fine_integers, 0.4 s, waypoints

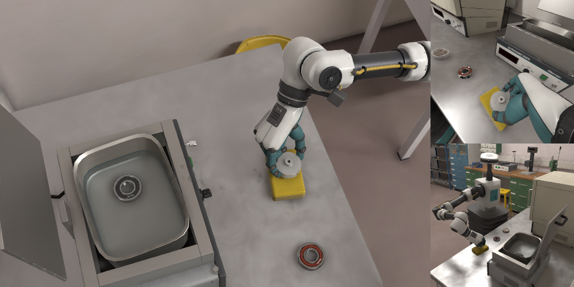R 419 -385 65, -24 32 -92, 82 57 -1, 29, tips 15 15 125, 15 74 126, 6 45 63, -10 43 55, -22 42 51. Camera 580 120 1184, -1 -45 -89, -100 5 -1
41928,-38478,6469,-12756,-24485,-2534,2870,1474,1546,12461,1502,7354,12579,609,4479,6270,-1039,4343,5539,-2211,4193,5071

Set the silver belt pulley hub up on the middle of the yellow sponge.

42075,-38535,6503,-12762,-24483,-2534,1337,1658,3723,12087,1751,5248,12097,608,4501,6337,-1062,4375,5524,-2167,4191,5063
